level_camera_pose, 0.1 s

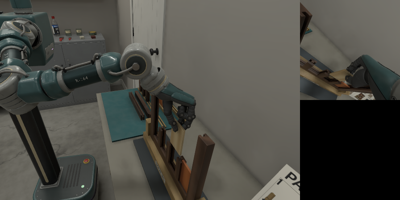R 86 317 395, 10 97 -23, 95 -3 30, 1, tips 15 38 124, 25 53 126, 6 55 125, -10 43 56, -22 42 51. Base. Camera 571, 1 51 86, 100 -1 0
R521579349510597477595497530001t500500500i500500500m500500500r500500500l500500500 B500500500

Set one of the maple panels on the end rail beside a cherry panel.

R522580349512597477596495528000t502514495i498492497m500495498r500500499l501499501
